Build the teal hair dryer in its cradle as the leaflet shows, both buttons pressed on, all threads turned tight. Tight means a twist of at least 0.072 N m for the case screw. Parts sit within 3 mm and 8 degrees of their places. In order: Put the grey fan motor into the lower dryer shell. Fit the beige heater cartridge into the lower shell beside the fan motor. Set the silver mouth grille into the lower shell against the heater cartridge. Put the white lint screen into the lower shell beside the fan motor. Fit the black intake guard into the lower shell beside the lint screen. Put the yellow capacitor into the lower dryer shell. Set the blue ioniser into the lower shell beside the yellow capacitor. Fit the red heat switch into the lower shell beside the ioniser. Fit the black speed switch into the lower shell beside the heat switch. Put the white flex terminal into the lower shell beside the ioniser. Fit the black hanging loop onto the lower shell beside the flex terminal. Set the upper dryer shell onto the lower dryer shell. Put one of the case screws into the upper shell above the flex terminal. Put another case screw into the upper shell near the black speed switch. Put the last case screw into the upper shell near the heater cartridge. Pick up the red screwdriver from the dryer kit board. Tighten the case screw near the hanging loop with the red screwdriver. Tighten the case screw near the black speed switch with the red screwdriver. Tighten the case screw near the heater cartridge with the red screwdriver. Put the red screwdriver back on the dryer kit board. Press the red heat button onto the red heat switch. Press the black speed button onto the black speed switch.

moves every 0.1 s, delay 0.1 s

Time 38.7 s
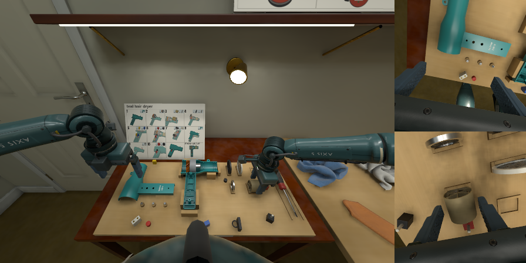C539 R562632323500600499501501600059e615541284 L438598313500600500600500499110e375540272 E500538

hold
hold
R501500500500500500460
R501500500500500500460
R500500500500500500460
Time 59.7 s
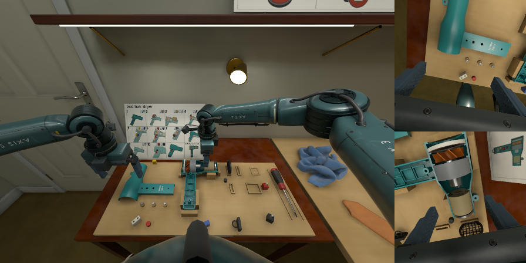C539 R515614346501600500501500600079e578535307 L438598313501600500600499499110e375541272 E500538

R550501501e537496487
R541503501e528499489
R527507501
R513510501500500500500
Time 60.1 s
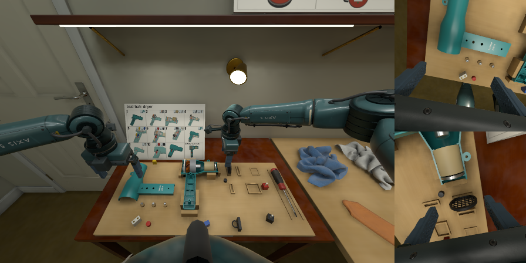C539 R534615346501600500501500600079e589534302 L438598313500600500600500499110e374541272 E500538

R504512500
R501509500
R500504500
hold
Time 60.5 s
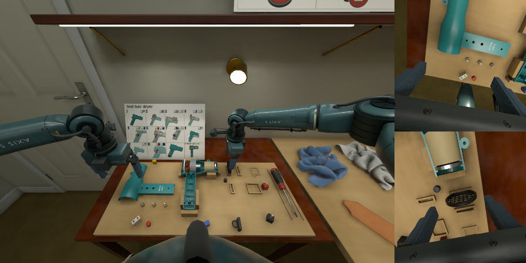C539 R537619346501600500501500600079e591536302 L438598313500600500600500499110e375541272 E500538

hold
R500508500
R500517500
R500522500
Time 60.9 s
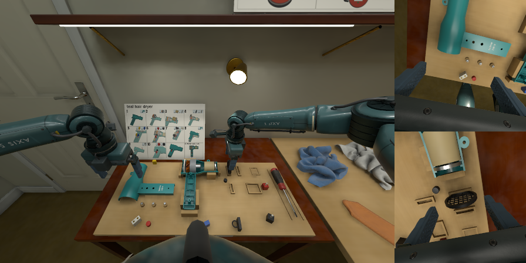C539 R537621346501600500501500600079e591536302 L438598314500600500600500499110e375541272 E500538

R500521500
R500516500
R500511500
R501506500
